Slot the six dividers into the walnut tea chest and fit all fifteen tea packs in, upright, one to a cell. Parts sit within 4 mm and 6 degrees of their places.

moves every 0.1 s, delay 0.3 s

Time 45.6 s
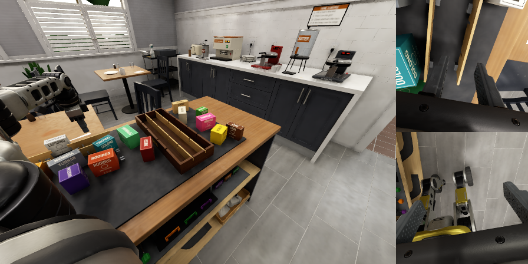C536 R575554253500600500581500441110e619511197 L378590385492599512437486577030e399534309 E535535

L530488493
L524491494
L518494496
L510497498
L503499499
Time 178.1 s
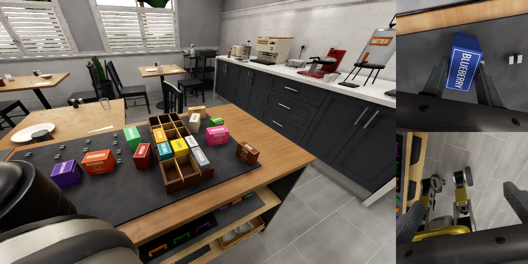C536 R574554253500600500581500441110e619511197 L328602311500600500499500600036e383535265 E535535

L500486500
L500473500
L500461500
L501455501
L506459507500502500500
L511467514500505500500
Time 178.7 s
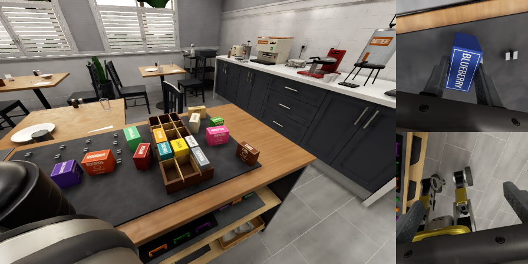C536 R575554253500600500581500441110e619511197 L328595311500600500499500600035e384532265 E535535

L512480516500510500500
L513492516500516500500
L514497517500518500500
L515499519500518500500
L517500521500518500500
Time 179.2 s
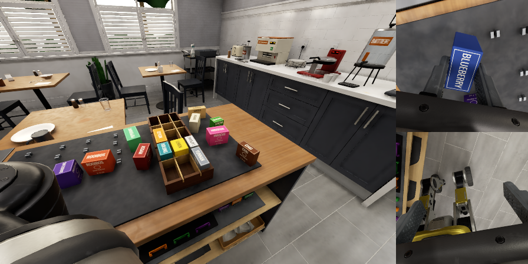C536 R574554253500600500581500441110e619511197 L332576315500600500507500600035e384523265 E535535

L518500522500518500500
L518500523500518500500
L519500523500518499500
L519500523500518499500
L518500522500518500500
